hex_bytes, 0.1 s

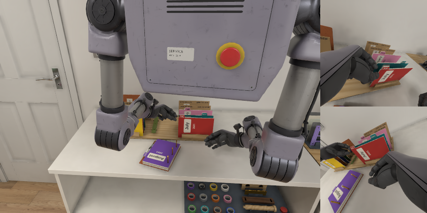R 211 608 804, -88 47 3, 11 15 98, 4, tips 15 37 125, 21 57 125, 5 57 125, -12 57 122, -30 58 110. L 63 559 949, 82 57 -7, -9 1 -100, 9, tips 15 -35 124, 22 -59 125, 5 -59 125, -11 -40 66, -27 -37 59. Base. Camera 690, -1 46 89, 100 2 0

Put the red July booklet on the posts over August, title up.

800800800800800800F4280080080080080080080080080080080080080080080081E80885480A80380EE74800800800800800800800800800800800800800800800800800800
